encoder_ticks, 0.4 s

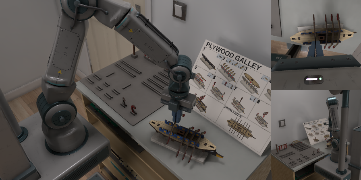R joints 14 19 -32 119 14 46 110, 375 -274 139, 0 0 -100, 28 -96 0, 3. Torso joints 529. Base. Camera -158 -674 840, 50 58 -65, 73 -68 -5
2206,2260,1688,3400,2204,2569,3301,3,529,0,0,2048

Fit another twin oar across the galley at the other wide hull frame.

2220,2297,1695,3416,2233,2520,3292,0,529,0,0,2048
